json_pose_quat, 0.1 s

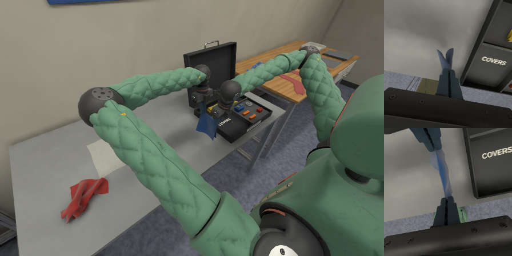R 560 -132 186, 17 1 -98, 0 -100 -1, 3. L 671 -132 188, -17 0 -99, 0 -100 0, 2. Base. Camera 144 409 772, 54 -48 -69, -64 -77 4
{"right": {"position": [0.560, -0.132, 0.186], "rotation": [0.003, -0.996, -0.001, -0.087], "gripper": 0.003}, "left": {"position": [0.671, -0.132, 0.188], "rotation": [0.000, 0.996, 0.001, -0.085], "gripper": 0.002}, "base": [0.000, 0.000, 0.000]}

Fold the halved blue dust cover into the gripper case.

{"right": {"position": [0.560, -0.168, 0.186], "rotation": [0.001, -0.996, -0.001, -0.087], "gripper": 0.000}, "left": {"position": [0.671, -0.166, 0.188], "rotation": [0.002, 0.996, 0.001, -0.085], "gripper": 0.000}}
